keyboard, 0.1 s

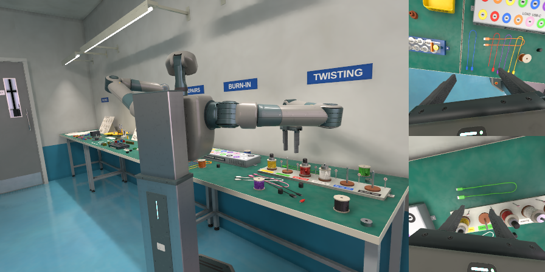R 488 330 1350, 0 100 0, 40 0 -92, 74. L -286 173 1711, 0 100 0, 85 0 -53, 128. Base. Camera 456, -1 16 99, 100 6 0

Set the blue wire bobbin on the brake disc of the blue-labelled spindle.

R> a11 f2 w21
